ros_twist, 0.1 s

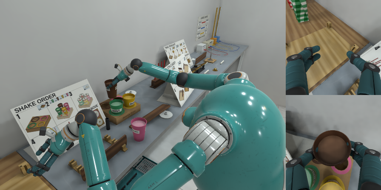R 761 -102 180, 71 22 -66, 31 -95 1, 71, tips 0 -47 146, 12 42 147, -12 41 146. L 496 541 202, 50 61 -61, 77 -63 1, 69, tips 0 44 146, 12 -42 147, -12 -42 147. Base. Camera -80 709 722, 52 -71 -48, -81 -59 0

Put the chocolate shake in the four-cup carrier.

right_twist: {linear: {x: -0.014, y: 0.180, z: -0.010}, angular: {x: 0.06, y: -0.06, z: 0.09}}
right_gripper: {position: 0.056}
right_thumb: {thumb_x: 0.000, thumb_y: 0.000, thumb_z: 0.000}
right_index: {index_x: 0.000, index_y: 0.000, index_z: 0.000}
right_middle: {middle_x: 0.000, middle_y: 0.000, middle_z: 0.000}
left_twist: {linear: {x: 0.000, y: 0.000, z: 0.000}, angular: {x: 0.00, y: 0.00, z: 0.00}}
left_gripper: {position: 0.069}
left_thumb: {thumb_x: 0.000, thumb_y: 0.000, thumb_z: 0.000}
left_index: {index_x: 0.000, index_y: 0.000, index_z: 0.000}
left_middle: {middle_x: 0.000, middle_y: 0.000, middle_z: 0.000}
cmd_vel: {linear: {x: 0.000, y: 0.000}, angular: {z: 0.00}}
